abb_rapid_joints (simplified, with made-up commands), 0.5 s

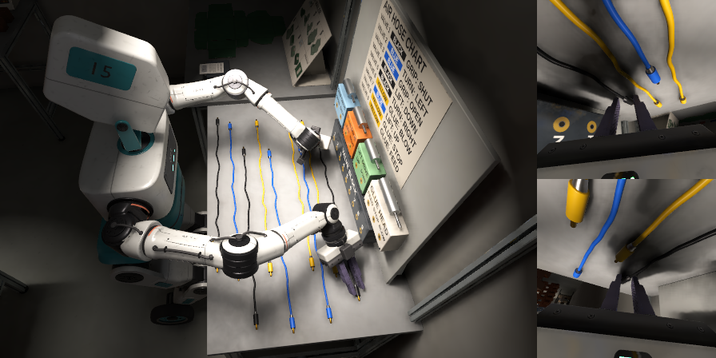R joints 101 23 -124 65 -112 79 -71, 670 -361 17, 34 -62 -70, 88 48 0, 23. L joints 101 6 -126 57 -103 84 -65, 662 248 17, 32 63 -71, -89 45 0, 32. Torso joints 248. Base. Camera 374 -655 1037, 6 58 -82, 100 -10 0
T_ROB_R: MoveAbsJ [101.4,22.6,-124.0,64.7,-112.5,79.2,-71.0], v10, fine, tool0;
T_ROB_R: g_MoveTo 23.2;
T_ROB_L: MoveAbsJ [101.3,6.3,-126.5,57.2,-103.2,84.3,-64.8], v10, fine, tool0;
T_ROB_L: g_MoveTo 31.6;
Set_torso [247.7];
Set_base [0.0,0.0,0.0];

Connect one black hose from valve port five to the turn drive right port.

T_ROB_R: MoveAbsJ [101.3,22.6,-124.0,64.5,-112.5,79.0,-71.0], v10, fine, tool0;
T_ROB_R: g_MoveTo 0.0;
T_ROB_L: MoveAbsJ [101.1,6.2,-126.5,57.0,-103.1,84.1,-64.9], v10, fine, tool0;
T_ROB_L: g_MoveTo 0.0;
Set_base [-0.2,0.0,0.0];
